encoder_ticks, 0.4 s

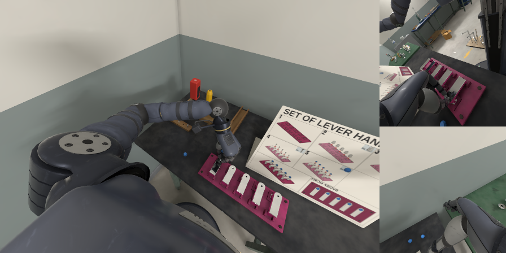R joints 52 62 -12 56 72 -71 36, 617 -613 1128, 38 57 -73, 70 -69 -17, 96, tips 15 -12 123, 21 106 124, 4 106 125, -13 107 122, -28 104 102. L joints 49 38 -61 113 90 -79 -49, 373 60 950, -3 1 -100, 40 92 0, 0, tips 15 -34 125, 16 -56 126, 6 -44 72, -10 -41 64, -22 -39 57. Torso joints 754. Base. Head 35 52. Camera 112 43 1459, 50 35 -79, 57 -82 0
2639,2756,1906,2686,2862,1241,2463,96,15,-12,123,21,106,124,4,106,125,-13,107,122,-28,104,102,2608,2476,1358,3332,3075,1145,1493,0,15,-34,125,16,-56,126,6,-44,72,-10,-41,64,-22,-39,57,754,0,0,2048,2446,2641

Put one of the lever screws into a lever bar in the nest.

2639,2756,1906,2685,2862,1241,2462,96,15,-12,123,21,106,124,4,106,125,-13,107,122,-28,104,102,2602,2476,1355,3327,3069,1150,1486,0,15,-36,124,16,-54,125,6,-44,73,-10,-41,64,-21,-39,57,754,0,0,2048,2446,2641
